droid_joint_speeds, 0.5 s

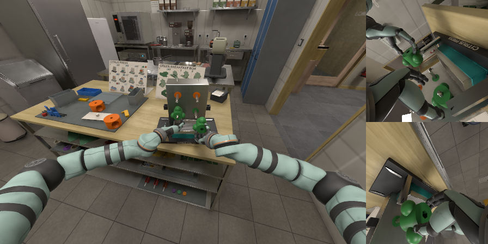R joints 59 44 -54 112 39 -69 -69, 592 -71 154, 100 9 3, -2 50 -86, 44, tips 13 11 105, 18 67 105, 4 68 105. L joints 63 47 -66 98 -19 -32 30, 645 69 145, 98 5 -19, -7 99 -14, 68, tips 13 1 104, 18 -80 105, 4 -80 105. Torso joints 233. Base. Camera 157 3 548, 78 3 -63, 3 -100 0

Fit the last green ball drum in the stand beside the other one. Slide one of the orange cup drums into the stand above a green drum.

[0.07, -0.14, -0.07, -0.34, -0.09, 0.26, -0.15, 0.64, 0.000, 0.000, 0.000, 0.000, 0.000, 0.000, 0.000, 0.000, 0.000, 0.28, 0.33, -0.12, 0.44, 1.21, -0.45, 0.07, 0.15, 0.000, 0.000, 0.000, 0.000, 0.000, 0.000, 0.000, 0.000, 0.000, 0.000, 0.000, 0.000, 0.000]
